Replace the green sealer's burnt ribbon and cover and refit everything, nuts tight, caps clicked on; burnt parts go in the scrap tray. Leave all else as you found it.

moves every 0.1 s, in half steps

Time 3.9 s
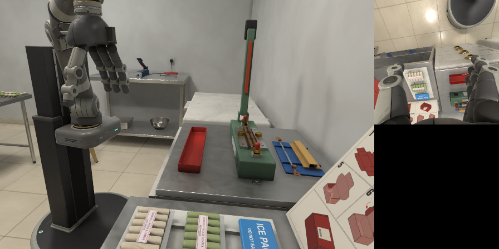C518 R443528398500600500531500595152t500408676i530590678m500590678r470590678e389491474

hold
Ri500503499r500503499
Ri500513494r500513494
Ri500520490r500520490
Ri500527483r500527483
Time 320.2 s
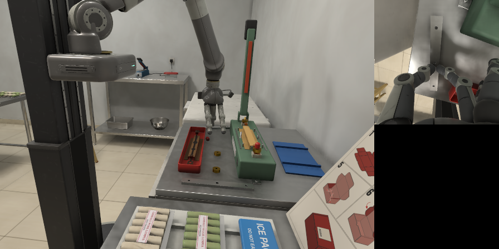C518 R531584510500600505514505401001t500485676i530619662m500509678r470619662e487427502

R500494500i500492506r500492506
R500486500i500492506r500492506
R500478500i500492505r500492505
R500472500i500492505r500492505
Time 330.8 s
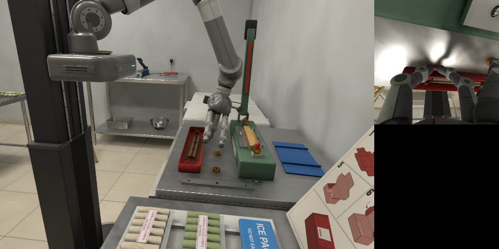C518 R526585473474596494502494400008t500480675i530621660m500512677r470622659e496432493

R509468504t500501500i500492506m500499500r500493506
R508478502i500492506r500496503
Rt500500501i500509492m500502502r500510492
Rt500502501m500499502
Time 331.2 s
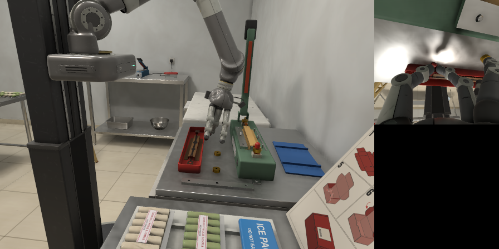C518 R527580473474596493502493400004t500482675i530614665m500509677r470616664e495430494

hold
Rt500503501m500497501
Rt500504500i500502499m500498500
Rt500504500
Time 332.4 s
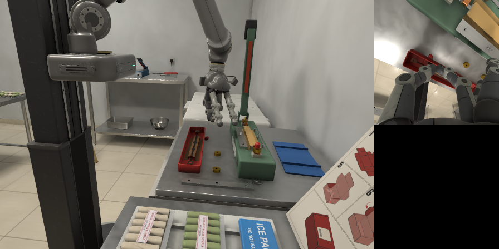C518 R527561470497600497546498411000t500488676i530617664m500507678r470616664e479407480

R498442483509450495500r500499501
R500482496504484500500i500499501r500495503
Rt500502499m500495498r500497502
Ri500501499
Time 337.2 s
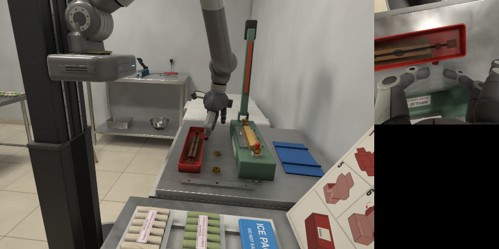C518 R527582475490599507532496595028t500473658i530624657m500524660r470624657e498424450

hold
R501520497499498498500
R500536496498496496500
R499536498
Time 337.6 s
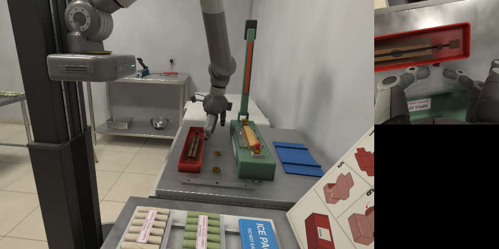C518 R527585474490599507531497595028t500473658i530624657m500524660r470624657e500426451

R498526501
R492512502
R488504504
R487502505
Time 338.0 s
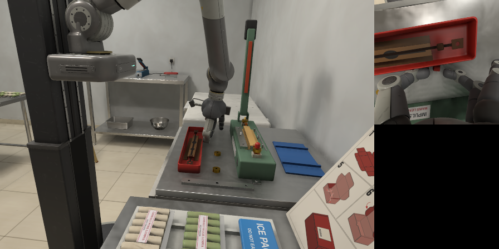C518 R526590474491599506531497595028t500473658i530624657m500524660r470624657e502429453

R487502505
R490500503
hold
hold
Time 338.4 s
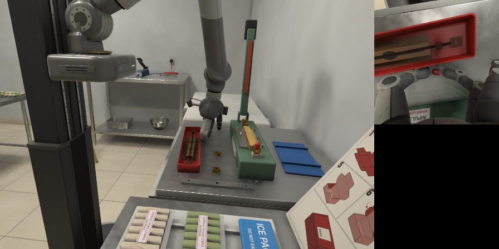C518 R524590475491599506531497595028t500473658i530624657m500524660r470624657e501428453

Rt500503500m500496500
Rt500504500m500495500
Rt500504500m500495500
R500502500t500504500m500495500
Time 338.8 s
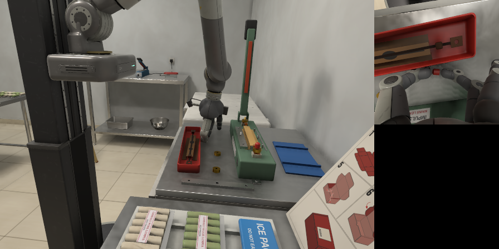C518 R524590475491599506531497595019t500476658i530624657m500519660r470624657e501428453

Rt500504500m500495500
Rt500504500m500495500
Rt500504500m500495500
Rt500500499m500498499
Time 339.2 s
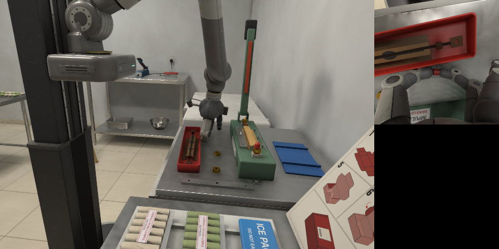C518 R524590475491599506531497595013t500479659i530624657m500516661r470624657e502428454

Rt500501498i500497503m500496497r500497503
Rt500503497i500493506m500493495r500493505
Ri500493506r500493506
Rt500505498i500492506m500493497r500492506
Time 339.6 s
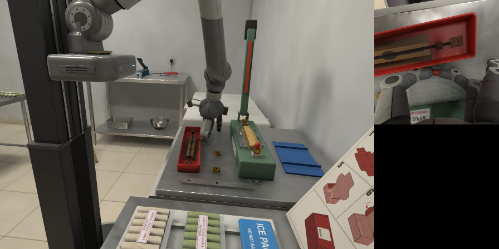C518 R524590475491599506531497595011t500479658i530618663m500514659r470618662e502428454

Ri500492506r500492506
Ri500492506r500492505
R499500498i500492505r500492505
R499500498500500500500i500493504r500492505
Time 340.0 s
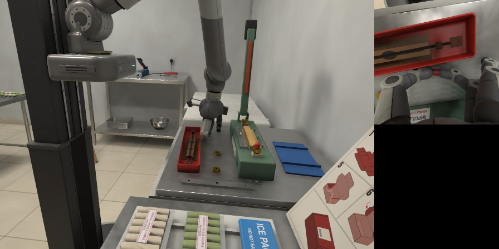C518 R524590475491599507531496595011t500480658i530609669m500514659r470613665e501428453

Ri500495503r500492505
Ri500493504r500492505
R502494499
R504486498r500492505
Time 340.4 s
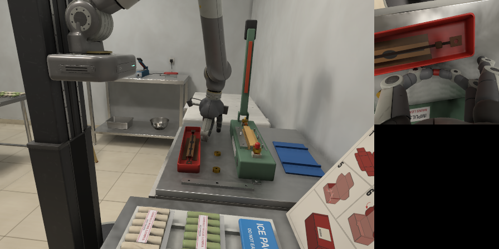C518 R524589475492599507531496595011t500480658i530601674m500514659r470607669e501428452

R506476499i500496502r500492505
R511472503r500493504
R506480503i500498501r500493504
Ri500498501r500493504
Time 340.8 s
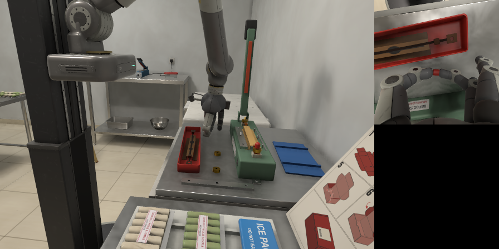C518 R526584476491599507531496595011t500480658i530598675m500514659r470599674e499424452

hold
hold
hold
R509500538500488500500
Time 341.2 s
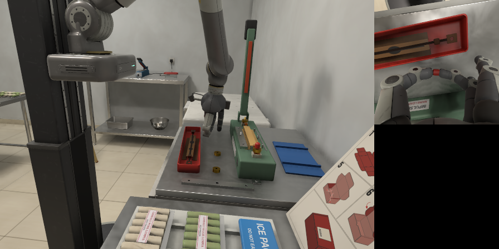C518 R526584476491599506530496595011t500480658i530597676m500514659r470595677e499424452

R517500577500478500500
R519500594500474500500
R519500594500474500500
R517500591500474500500
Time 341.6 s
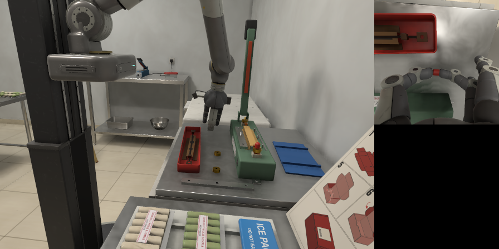C518 R530584496490599505510496599011t500480658i530597676m500514659r470595677e501428463

R518502588500476500500
R516516580500478500500
R513528566501482497500
R506526536502490499500
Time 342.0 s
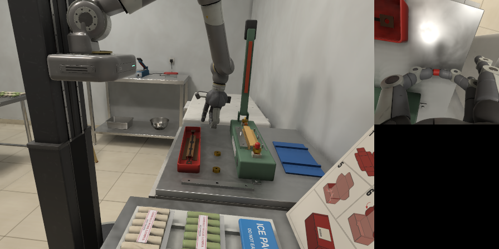C518 R533589513489599503495497600011t500480658i530597676m500514659r470595677e504434474

R503516510
R502508499
hold
hold
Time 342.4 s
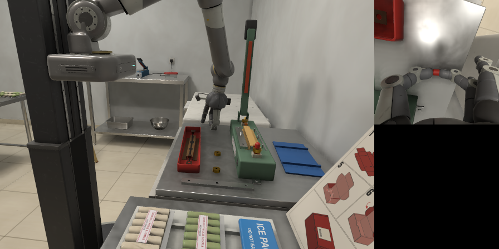C518 R533590513489599503495496600011t500480658i530597676m500514659r470595677e505437475

hold
hold
hold
R499498498
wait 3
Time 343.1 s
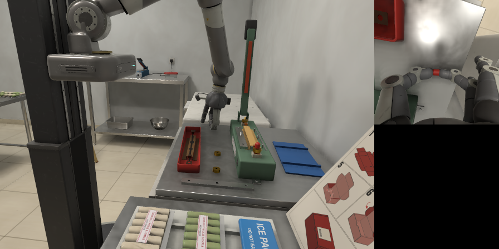C518 R533590513489599503495496600011t500480658i530597676m500514659r470595677e505436475

Rt500502499m500496499
Rt500501500m500499500
Rt500498500m500501500
Rt500497500m500503499
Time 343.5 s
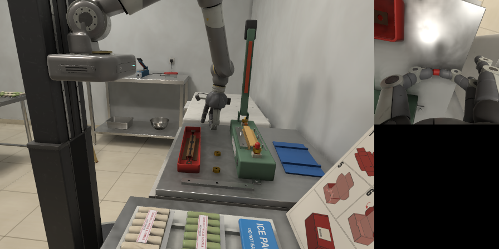C518 R533590513489599503495496600013t500479658i530597676m500515660r470595677e505436475

Rt500496499m500504499
Rt500496500
Rt500499500i500510494m500504500r500511494
Ri500516490r500517491
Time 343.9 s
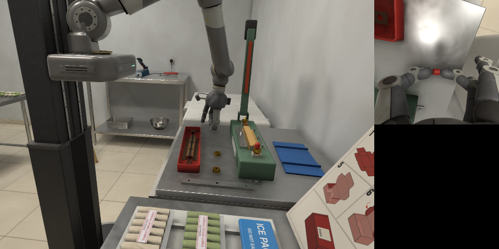C518 R533590513489599503495496600021t500475658i530599675m500519659r470597675e505436475

R500496500i500520487r500517490
R500486500i500516489r500516489
R497474499i500511491m500502500r500512491
R496460500i500506495r500510492
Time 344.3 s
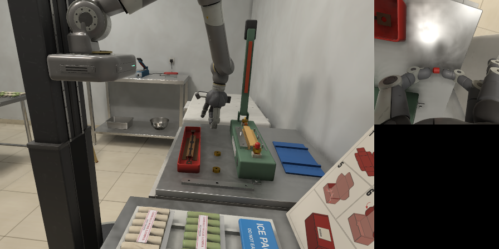C518 R533588513489599503494496600022t500476658i530619662m500521660r470617664e504434474

R496462500i500504497
R496480500r500503497
hold
hold
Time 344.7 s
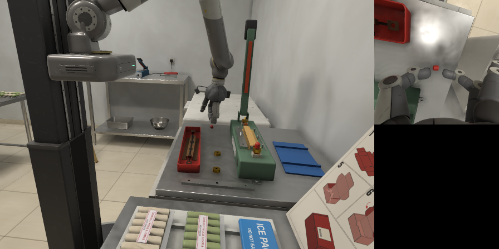C518 R532582513490599503495496600024t500476658i530624658m500523660r470622659e501430473

Ri500501499r500504497
Ri500502498
Rr500502498
hold
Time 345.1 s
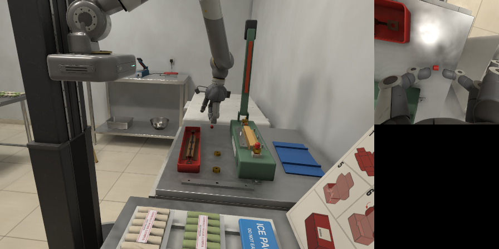C518 R532582513489599503495496600024t500476658i530623659m500523660r470625657e501430473

hold
R488486499496536493500
R476472497491574484500
R468472499491592487500
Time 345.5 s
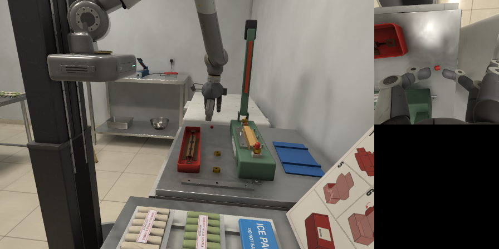C518 R529578512497600502531499595024t500476658i530623659m500523660r470624657e496424479

R467482497494598492500
R472490495496602497500
R473494496497604499500
R474496498498602501500
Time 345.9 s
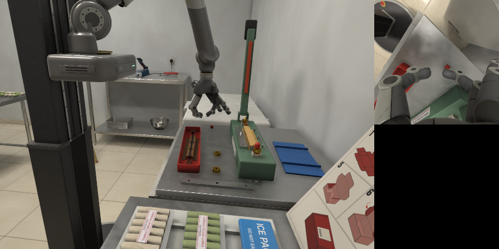C518 R523576512500600500589500545024t500476658i530623659m500523660r470624657e486418490

R481498499500602500500
R487498498500602500500
R490498499500602500500
R493500499500602500500
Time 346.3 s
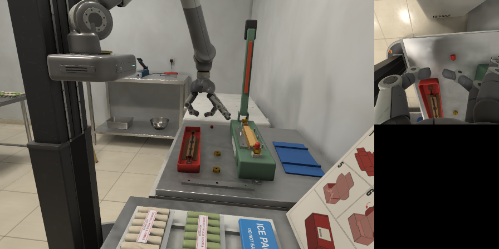C518 R520576511500600500594500467024t500476658i530623659m500523660r470624657e481417498

R496500500500602500500
R497500499500602500500e475508543
R499500498500600500500
R503500501500600500500
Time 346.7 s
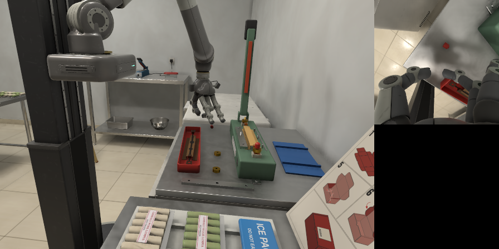C518 R519576511500600500551500414024t500476658i530623659m500523660r470624657e476418507

R505500502498602501500
R509502500497602504500
R512502501498602505500
R519502501499602507500
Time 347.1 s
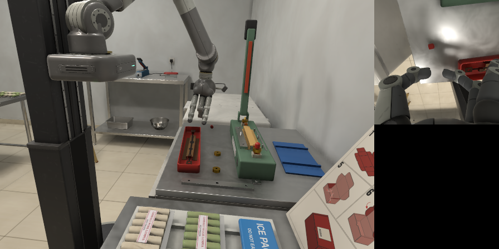C518 R522576512496600500465499406024t500476658i530623659m500523660r470624657e471423517

R526502502500602509500
R533504503503600510500
R538508502508600511500
R538520498518598513500
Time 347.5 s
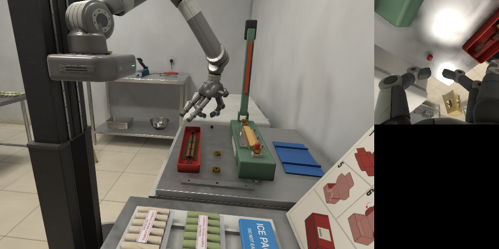C518 R528577512491599507413496450024t500476658i530623659m500523660r470624657e474431522

R535532497529594512500
R523528497523566506500
R510512497510526501500
hold
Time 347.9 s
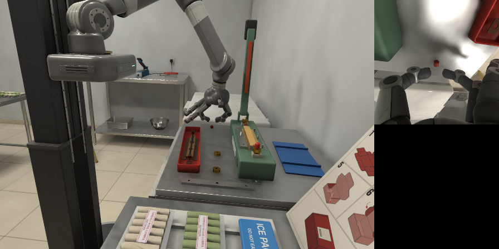C518 R534582512494597525400494496024t500476658i530623659m500523660r470624657e483436517

hold
hold
R497518499500502500500
R495536503
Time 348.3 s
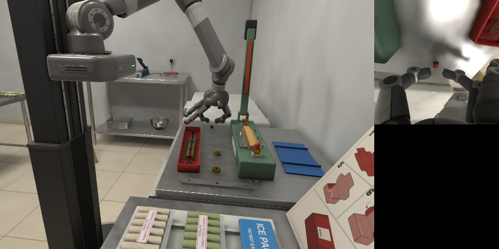C518 R533585513494597525400495497024t500476658i530623659m500523660r470624657e484437517

R496536502
R498524501t500504500i500502498m500496500
R500512500t500505500
R499506498m500496500
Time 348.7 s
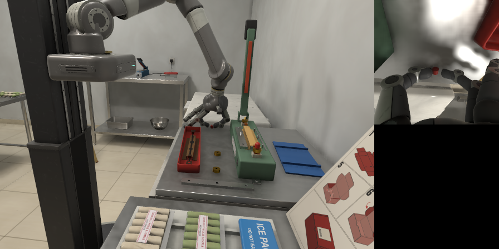C518 R533590513494597525400495497017t500479658i530622659m500520660r470624657e486441517

Rt500503500m500496500
R500500500t500503500m500496500
Rt500503500m500496501
Rt500504500m500496501
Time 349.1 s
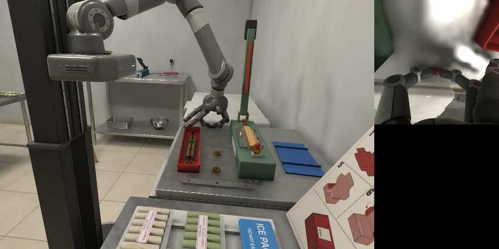C518 R533590513494597525400495497010t500482658i530622660m500515660r470624657e486441517

R500498500t500504500m500495500
R500492500t500500499m500498498
R500486500t500501498i500499500m500495496r500495504
R500482500t500503497i500495504m500493495r500493506
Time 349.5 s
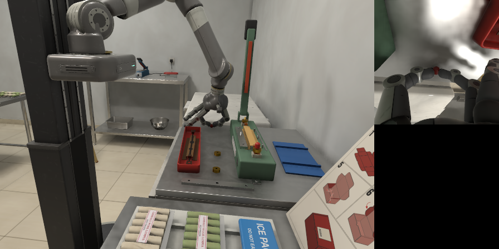C518 R533588513494597525400495497008t500483658i530621661m500514659r470623658e485440517

R499478498i500493506m500494497r500492506
R499472498i500494504m500496499r500492506
R500472500t500502499i500497502m500498499r500492506
R500482500m500497499r500492505
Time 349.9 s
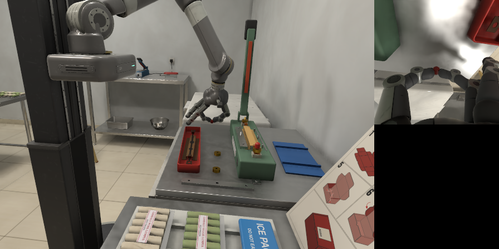C518 R533582513494597525400495497008t500483657i530611668m500514660r470612667e483436517

R500494500i500498501r500493505
Ri500499501
hold
hold
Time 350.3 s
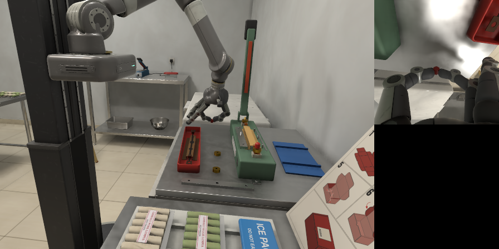C518 R533582513494597525400495497007t500483658i530611668m500514660r470607670e483435517

R483498502481500499500i500503497r500501499e465496532
R469496505462500498500
R462494509456500494500i500503498m500496498r500500499
R461494507454500495500t500503499i500495503r500498501
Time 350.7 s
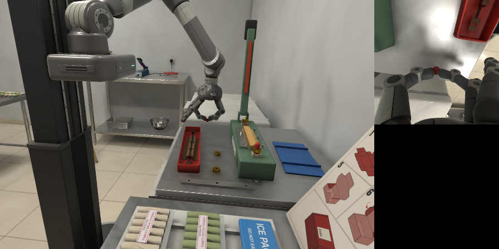C518 R526581513496600500400496498007t500483658i530614666m500514660r470607670e470436529

R464496506452500496500m500495498r500495503
R464496506452498494500t500504498i500494504m500494497r500493504
R461496507452498494500i500493504m500493497r500492504
R461496507452498494500i500493504m500492496r500494503
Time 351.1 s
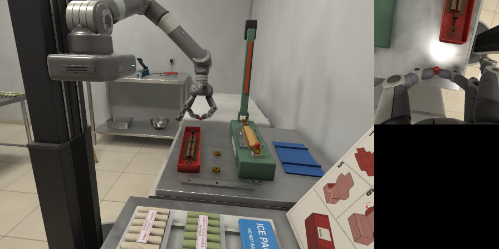C518 R519580514499595470400499498007t500483658i530606671m500514660r470600674e446450547

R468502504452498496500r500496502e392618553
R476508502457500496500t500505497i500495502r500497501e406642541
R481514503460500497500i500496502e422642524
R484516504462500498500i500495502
